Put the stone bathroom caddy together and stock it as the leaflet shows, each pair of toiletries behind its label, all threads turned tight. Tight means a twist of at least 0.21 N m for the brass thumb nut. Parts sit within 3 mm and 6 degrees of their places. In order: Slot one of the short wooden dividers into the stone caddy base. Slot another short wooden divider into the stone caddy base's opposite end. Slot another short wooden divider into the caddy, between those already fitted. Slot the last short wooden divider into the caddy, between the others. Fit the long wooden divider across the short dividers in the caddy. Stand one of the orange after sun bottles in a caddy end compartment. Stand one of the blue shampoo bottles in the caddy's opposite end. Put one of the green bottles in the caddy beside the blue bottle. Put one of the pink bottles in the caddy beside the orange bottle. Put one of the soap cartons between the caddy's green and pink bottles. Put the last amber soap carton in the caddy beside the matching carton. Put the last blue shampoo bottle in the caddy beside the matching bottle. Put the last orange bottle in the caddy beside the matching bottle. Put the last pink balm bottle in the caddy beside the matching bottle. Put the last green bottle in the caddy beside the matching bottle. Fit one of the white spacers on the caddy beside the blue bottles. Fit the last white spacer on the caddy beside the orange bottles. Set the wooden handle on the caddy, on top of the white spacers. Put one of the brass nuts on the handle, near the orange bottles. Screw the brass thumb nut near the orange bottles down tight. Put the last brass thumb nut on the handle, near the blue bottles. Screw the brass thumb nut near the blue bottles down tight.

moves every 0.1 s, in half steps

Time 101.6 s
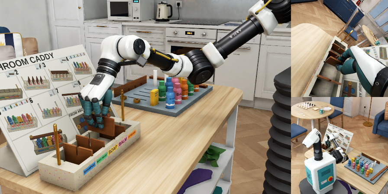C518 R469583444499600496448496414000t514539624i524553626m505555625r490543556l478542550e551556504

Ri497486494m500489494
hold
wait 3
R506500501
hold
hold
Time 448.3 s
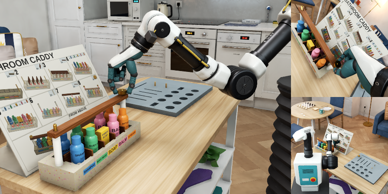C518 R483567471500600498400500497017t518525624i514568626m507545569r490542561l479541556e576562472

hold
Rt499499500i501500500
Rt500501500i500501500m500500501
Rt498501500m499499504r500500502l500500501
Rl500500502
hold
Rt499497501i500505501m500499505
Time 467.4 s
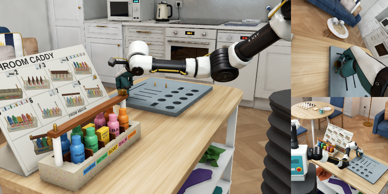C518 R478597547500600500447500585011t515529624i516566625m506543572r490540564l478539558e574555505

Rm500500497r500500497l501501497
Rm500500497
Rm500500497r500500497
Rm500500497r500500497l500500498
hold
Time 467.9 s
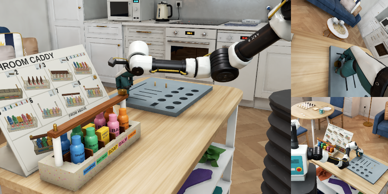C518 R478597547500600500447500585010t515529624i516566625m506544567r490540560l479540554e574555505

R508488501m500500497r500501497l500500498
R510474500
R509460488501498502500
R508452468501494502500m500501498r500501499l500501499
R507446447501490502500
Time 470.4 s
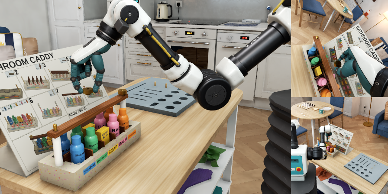C518 R462557439500600501403501477011t515529624i515566625m507545563r490542556l478542551e549559444

R467488386498464501500
R467488389500466500500
R466490392501470502500
R468494401501474502500
R472506412500478503500
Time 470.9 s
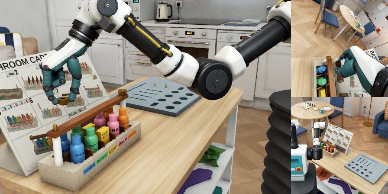C518 R452554413501600501412501452011t515529624i515566625m507545563r490542556l478542551e544547428

R481520436498486501500
R491532462498492501500
R496530482
R502524493
R505512496
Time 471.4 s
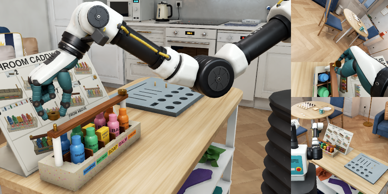C518 R450560406500600500415500447011t515529624i515566625m507545563r490542556l478542551e544544424

R506508498
hold
hold
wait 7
R505504496
R505508496502498499500
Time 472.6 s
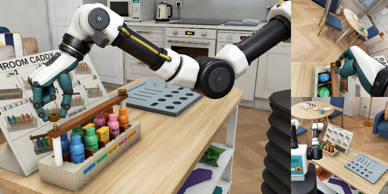C518 R450561406500600500415500448011t515529624i515566625m507545563r490542556l478542551e544545424

R505512496
R505512496
R505514496500500500500
R506514498
R506514498
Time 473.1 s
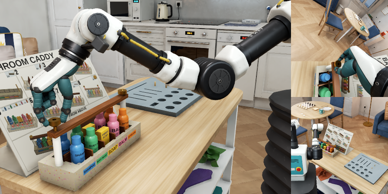C518 R450564406501600500415501447011t515529624i515566625m507545563r490542556l478542551e545546425

R505512496
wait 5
R506500498
hold
hold
R504498499t501507498i501493498m500500501r500500501l500500501
Rt500496500i500504500m500500502r500499502
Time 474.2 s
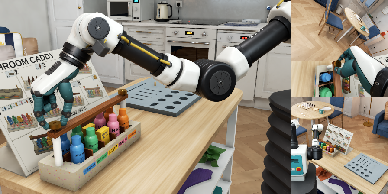C518 R450566406501600500415501447011t515530624i515566625m507545563r490542556l478542551e545547425

Rt498495500i501504500m500500503l500499502
R506500498t493497500i506503500m500500503r500499502l501499502
Rt487501500i512498500r500500502
Rt485506500i514494500m500500502r500500502l501500502
Rt489508500i510492500r500500502
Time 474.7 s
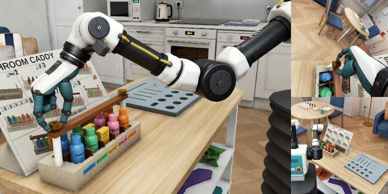C518 R450566406501600500415501447013t503528624i527568625m506545567r490541559l478541554e545547425

Rt498510500i503491499m500500502
Rt506512499i496489498r500500501
Rt510513499i493487497
Rt511507499i494490497r500500501l500500501
Ri494491497
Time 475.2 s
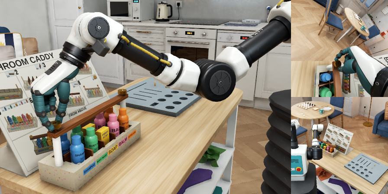C518 R450565406501600500415501447001t502537624i529561625m506545569r490541561l478541555e545547425

Rt511506498i494491496m500500501
Rt511506498i493491496
Rt512507497i493490496
Rt512509497i493490496
Rt512510497i494489496
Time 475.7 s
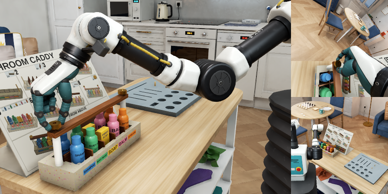C518 R450566406501600500415501447008t508532624i522565625m506545570r490541562l478541556e545547425

Rt511512496i495488496
hold
Rt504499500i497500500
Rt502496500i498503500
Rt501495500i499504500
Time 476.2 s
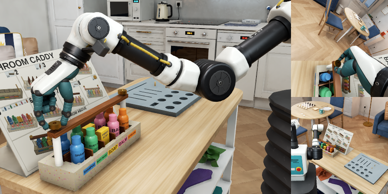C518 R450566406501600500415501447013t516529624i515569625m507545570r490541562l478541556e545547425

Rt496496499i503502499
Rt489500500i510499500
Rt484505500i515495500r500500501
Rt485508500i514492500
Rt493509499i507491499
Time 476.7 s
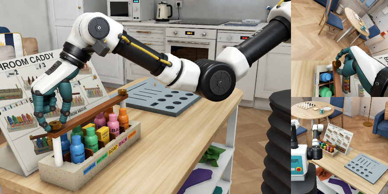C518 R450566406501600500415501447011t501529624i529566625m507545570r490541562l478541556e545547425

Rt503511499i499490498
Rt509513499i493488497
Rt511508500i493489497
Ri494490497
Rt511506499i494490497
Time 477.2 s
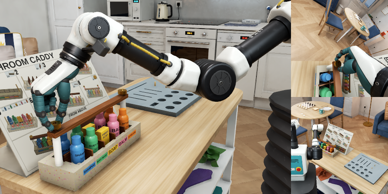C518 R450565406501600500415501447002t503536624i529562625m507545570r490541562l478541556e545547425

Rt511507498i494490496
Rt511508497i493490496
Rt511509497i492490496
Rt511510496
Rt510511496i494488496
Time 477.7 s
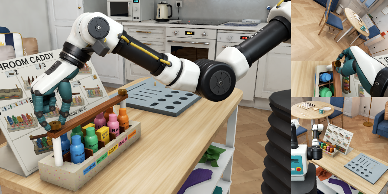C518 R450566406501600500415501447009t511532624i520566625m507545570r490541562l478541556e545547425

Rt509512496
Rt504499500i497500500
Rt502496500i498502500
Rt501494500i499504500
Rt498495499i500503499
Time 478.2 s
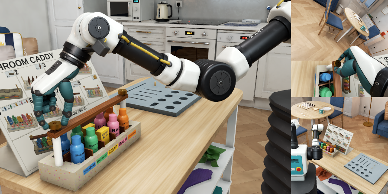C518 R450566406501600500415501447014t517528624i515569625m507545570r490541562l478541556e545547425

Rt491498499i507501499
Rt485503500i513497500
Rt484508500i516493500
Rt489509500i510491500
Rt499510500i502490499
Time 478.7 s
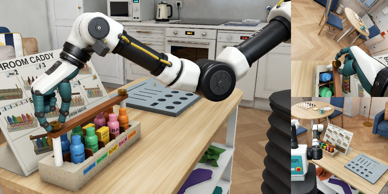C518 R450566406501600500415501447011t501530624i530566625m507545570r490541562l478541556e545547425

Rt507512499i495488497
Rt510512498i493488496
Rt510506499i494491497
Ri494491497
Rt511506499i494492497
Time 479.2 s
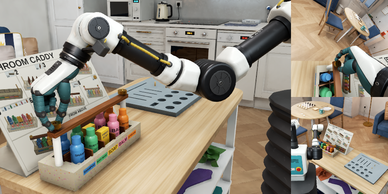C518 R450566406501600500415501447001t503536624i529561625m507545570r490541562l478541556e545547425

Rt511506498i493491496
Rt512507497i493491496
Rt512508497i493490496
Rt511510496i493489496
Rt510511496
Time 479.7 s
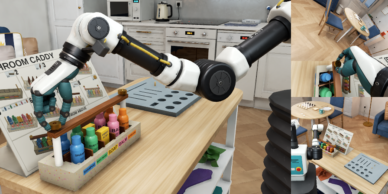C518 R450566406501600500415501447009t512531624i520566625m507545570r490541562l478541556e545547425

hold
Rt503498500i498501500
Rt501495500i498504500
Rt500495500i499504500
Rt494496500i504502500
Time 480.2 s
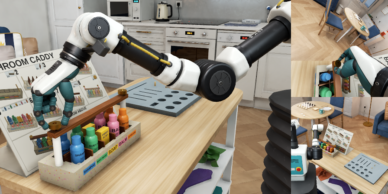C518 R450566406501600500415501447015t517527624i515570625m507545570r490541562l478541556e545547425

Rt487501500i511499500
Rt483506500i515494500
Rt486508500i513492500
Rt495509500i505491499
Rt505511499i498489498
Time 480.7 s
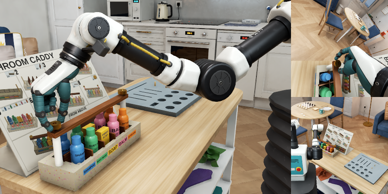C518 R450566406501600500415501447008t498531624i531564625m507545570r490541562l478541556e545547425

Rt510513499i493487497
Rt511508499i494490497
Ri494491497
Rt510506498i494491496
Rt511506498i493491496
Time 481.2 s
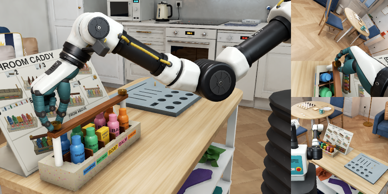C518 R450566406501600500415501447002t503536624i529562625m507545570r490541562l478541556e545547425

Rt512507497i493491496
Rt513508497i493490496
Rt512510497i493489496
Rt511511496i494488496
Rt509512496
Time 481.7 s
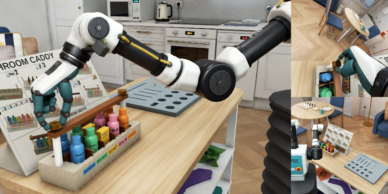C518 R450566406501600500415501447010t513530624i517567625m507545570r490541562l478541556e545547425

Rt504499500i497500500
Rt502497500i499502500
Rt501495500i499504500
Rt497496499i502502499
R505502496t490499500i509500500
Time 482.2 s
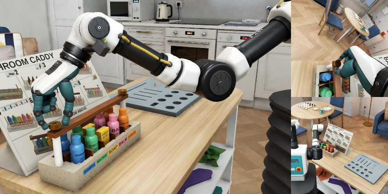C518 R450566406501600500415501447017t516526624i515571625m507545570r490541562l478541556e545547425

Rt485504500i515496500
Rt484508500i515492500
Rt491509500i508491500
Rt501510499i500490498
Rt508512499i494488497
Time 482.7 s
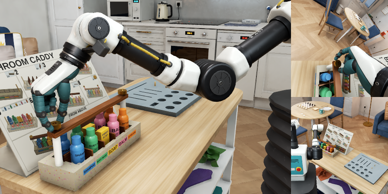C518 R450566406501600500415501447004t499534624i532562625m507545570r490541562l478541556e545547425

Rt510512498i493487496
Rt510506500i494490497
Rt511506499i494491497
Rt511506498i493491496
Rt511507498i492491496
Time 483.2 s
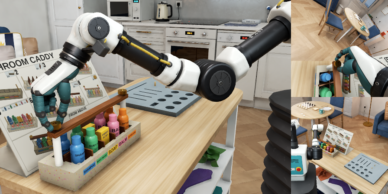C518 R450566406501600500415501447004t504535624i528563625m507545570r490541562l478541556e545547425

Rt511508497i492490496
Rt511509497i493489496
Rt510511496i494488496
Rt509512496
Rt507512496
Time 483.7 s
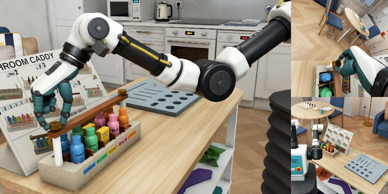C518 R450566406501600500415501447009t515531624i516567625m507545570r490541562l478541556e545547425

Rt502497500i498501500
Rt501494500i499504500
Rt499494500
Rt493497500i506502500
Rt486502500i513498500
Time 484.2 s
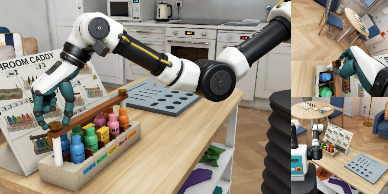C518 R450566406501600500415501447017t515525624i516571625m507545570r490541562l478541556e545547425

Rt483507500i516493500
Rt487509499i511492499
Rt497510499i503491499
Rt506511499i496489498
Rt510512499i493487497
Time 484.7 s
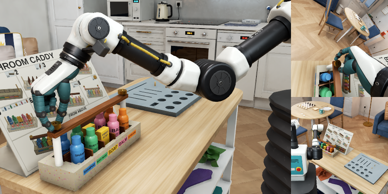C518 R450566406501600500415501447001t501537624i531561625m507545570r490541562l478541556e545547425

Rt510506500i494490497
Ri494491497
Rt510506499i494491497
Rt511506498i493491496
Rt512507497i493491496
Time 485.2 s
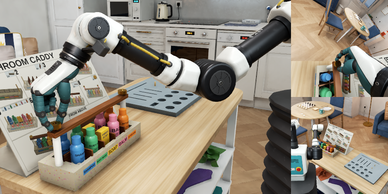C518 R450566406501600500415501447004t504535624i527563626m507545570r490541562l478541556e545547425

Rt512508496i492490495
Rt512509496i493489496
Rt511511496i495488496
hold
Rt503499500i498500500
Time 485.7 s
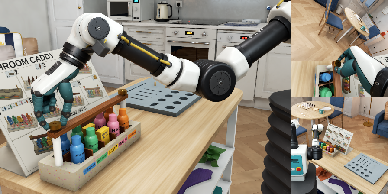C518 R450566406501600500415501447010t516530624i516567625m507545570r490541562l478541556e545547425

Rt501496500i498503500
Rt500495500i499504500
Rt496496500i503502500
Rt489500500i510499500
Rt484505500i515495500
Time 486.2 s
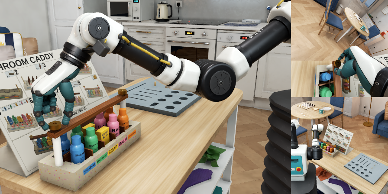C518 R450566406501600500415501447017t515526624i516570625m507545570r490541562l478541556e545547425

Rt484508500i514492500
Rt493509500i507491499
Rt503511499i499490498
Rt510513498i494488496
Rt511508499i493489497
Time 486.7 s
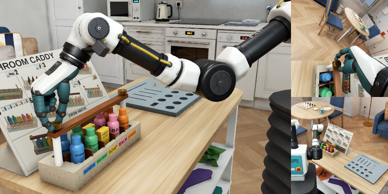C518 R450566406501600500415501447001t501537624i531561625m507545570r490541562l478541556e545547425

hold
Rt510506499i493491497
Rt511506498i493491496
Rt512507498i493491496
Rt512508497i493490496
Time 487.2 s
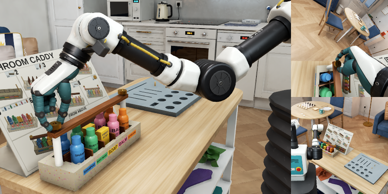C518 R450566406501600500415501447006t505533624i525564625m507545570r490541562l478541556e545547425

Rt512510497i493489496
Rt512511496i494488496
Ri496487496
Rt505499499i497499499
Rt502497500i498501500
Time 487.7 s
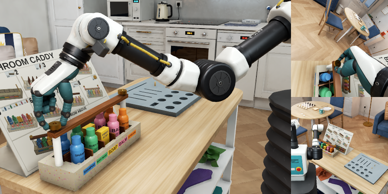C518 R450566406501600500415501447011t515530624i515567625m507545570r490541562l478541556e545547425

Rt502495500i499504500
Rt499496500i501502500
R505502496t492498500i507500500
Rt485503500i513496500
Rt483507500i515493500
